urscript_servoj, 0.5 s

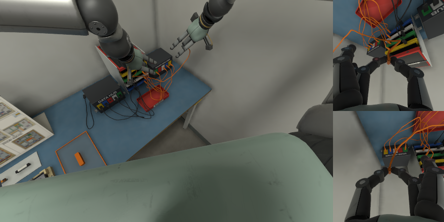R joints 124 44 -124 99 -50 8 30, 669 -225 290, 45 22 -87, -45 89 -1, 3, tips 0 -9 145, 23 77 145, 0 12 147, -23 81 144. L joints 116 22 -105 116 -71 -15 78, 574 38 279, 56 -9 -82, 23 97 5, 3, tips 0 12 144, 23 -78 145, 0 -8 146, -23 -84 143. Torso joints 791. Base. Camera 120 -13 659, 47 -9 -88, -19 -98 0
servoj([2.1687, 0.7753, -2.1633, 1.7246, -0.8809, 0.1397, 0.5210]) # right
rq_move(249) # right
set_thumb([0.000, -0.009, 0.145]) # right
set_index([0.023, 0.077, 0.145]) # right
set_middle([0.000, 0.012, 0.147]) # right
set_ring([-0.023, 0.081, 0.144]) # right
servoj([2.0255, 0.3925, -1.8375, 2.0213, -1.2378, -0.2624, 1.3689]) # left
rq_move(250) # left
set_thumb([0.000, 0.012, 0.144]) # left
set_index([0.023, -0.078, 0.145]) # left
set_middle([0.000, -0.008, 0.146]) # left
set_ring([-0.023, -0.084, 0.143]) # left
set_torso([0.791])
set_base([0.000, 0.000, 0.0000])

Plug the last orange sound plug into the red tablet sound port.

servoj([1.9299, 0.6429, -2.1668, 1.6461, -0.6336, -0.0121, 0.4670]) # right
rq_move(255) # right
set_thumb([0.000, 0.006, 0.137]) # right
set_index([0.023, 0.077, 0.146]) # right
set_middle([0.000, -0.012, 0.135]) # right
servoj([2.1627, 0.2187, -1.8293, 2.1870, -1.2170, -0.1963, 1.7218]) # left
rq_move(255) # left
set_thumb([0.000, 0.000, 0.138]) # left
set_middle([0.000, 0.012, 0.135]) # left
set_ring([-0.023, -0.088, 0.140]) # left
set_base([0.000, 0.000, 0.0003])
